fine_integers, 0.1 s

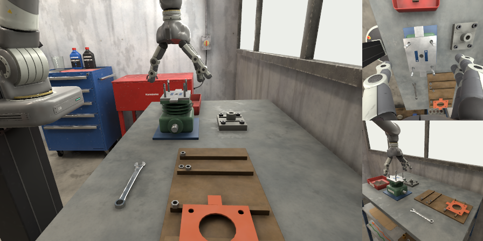R 564 36 204, 1 0 -100, 98 -19 1, 152, tips 0 -91 176, 30 88 178, 0 85 179, -30 117 163. Camera 608 -696 308, -4 94 -35, 100 3 -5
56360,3578,20365,24230,19928,94,15230,0,-9073,17614,3034,8786,17828,0,8519,17897,-3035,11714,16342

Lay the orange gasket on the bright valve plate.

56880,329,21407,25252,18675,-37,15230,0,-9268,17589,3034,8989,17850,0,9045,17787,-3034,12410,15732
